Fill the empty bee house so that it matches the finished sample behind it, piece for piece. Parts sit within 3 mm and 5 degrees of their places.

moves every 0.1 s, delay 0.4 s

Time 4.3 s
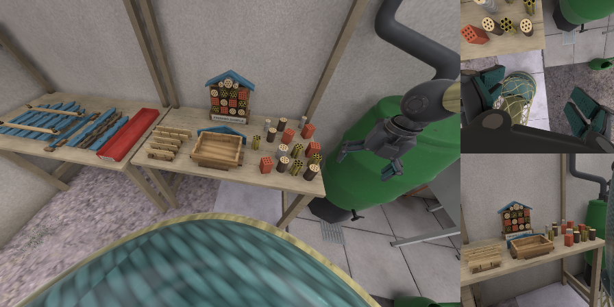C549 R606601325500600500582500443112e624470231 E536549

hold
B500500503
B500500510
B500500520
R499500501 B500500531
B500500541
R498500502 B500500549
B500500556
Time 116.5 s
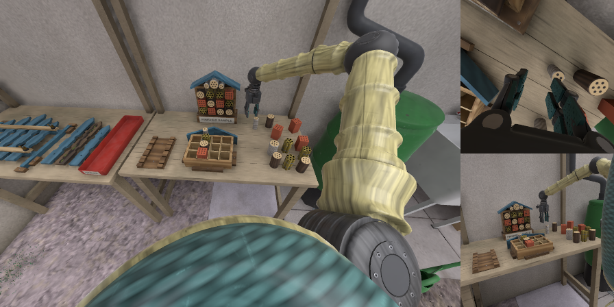C549 R536646464500600499598500520046e598537375 E474549

R500504500501500499500
hold
hold
hold
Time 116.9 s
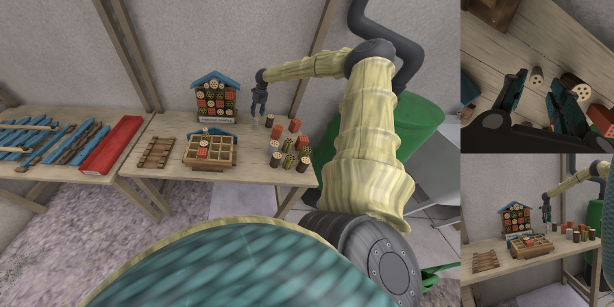C549 R545651469500600499597500522047e600542376 E474549

hold
hold
hold
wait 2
R499499499
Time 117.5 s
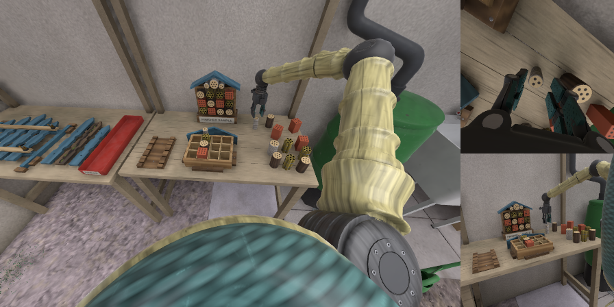C549 R545651469501600500597499523046e600541376 E474549

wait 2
R498504498
R497510497
R498518498
R499521499e498512504
R500518499
R500512499
hold
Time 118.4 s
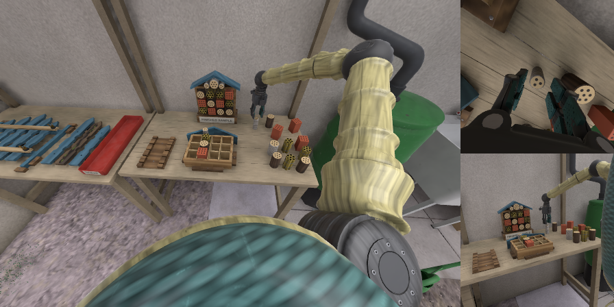C549 R544653468501600500597499523046e599542376 E474549

hold
R499499500500500500477
hold
hold
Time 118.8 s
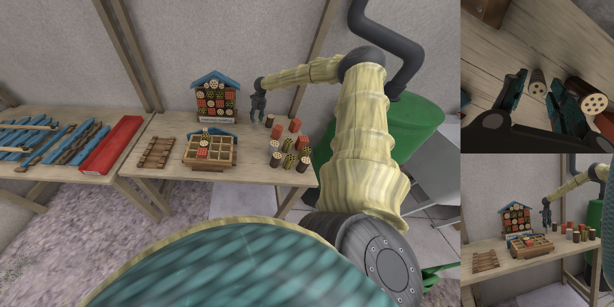C549 R544661468501600500597499523047e598546378 E474549

hold
hold
hold
R493491496
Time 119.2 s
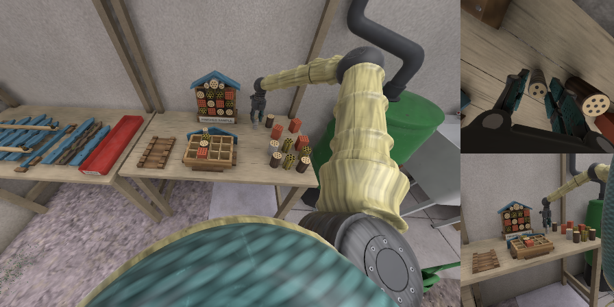C549 R544661468501600500597499523031e598546378 E474549

R485482491500501500490
R472476485500503500500
R461475479500505500500e493482498
R455476476500506500500
R454480475500506500500
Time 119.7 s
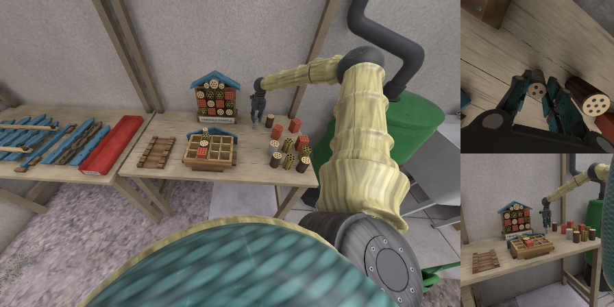C549 R543660468501600500597500522031e598545377 E474549

R453481475500506500500e481480501
R453482475499507500500e481483501
R453482475499507500500e479483501
R453483474499506500500e476482501
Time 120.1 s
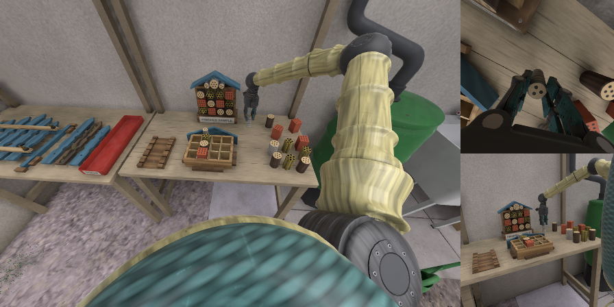C549 R529650460501600500599499516031e595537377 E474549

R453484474500506500500e475483501
R454486475500506501500
R459490478500506501500
R466495482499505500500
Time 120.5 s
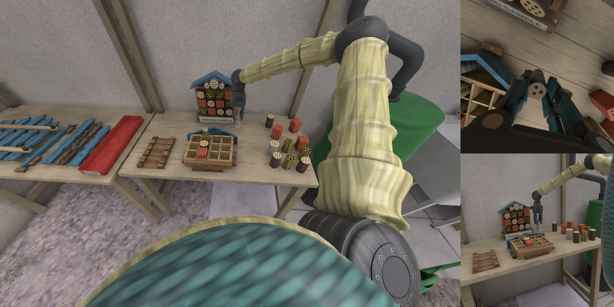C549 R509643449501600500600499506031e586529377 E474549

R477501488e486498502
R487506493
R495505497500500501500
hold
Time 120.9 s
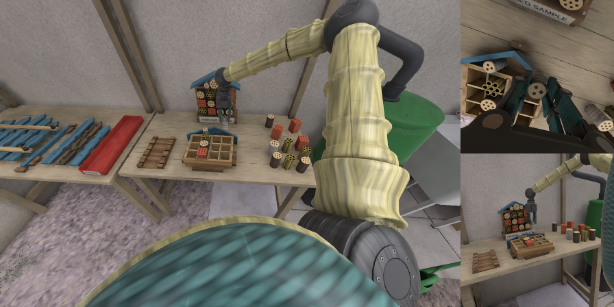C549 R490637439501600500600499497031e575521377 E474549

hold
hold
hold
hold
